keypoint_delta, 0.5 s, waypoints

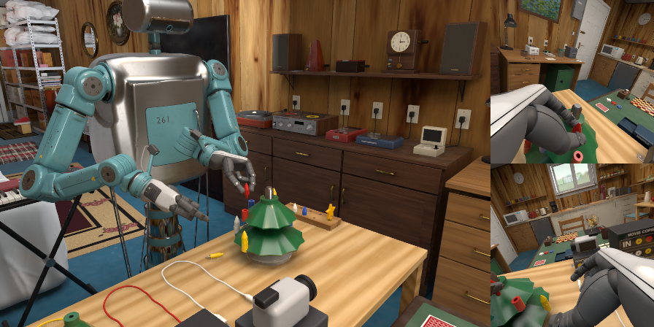R -117 362 797, 75 57 33, 40 0 -92, 41, tips 16 8 124, 15 86 125, 6 43 74. L -3 334 877, 31 57 -76, -92 0 -38, 2, tips 15 -34 124, 16 -59 126, 6 -45 62. Base. Camera 1345, 0 29 96, 100 2 0

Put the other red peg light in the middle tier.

R500500500498500505502500497t500500500i500500500m500500499 L495519484501501503493501499t502486496i502514495m500500500
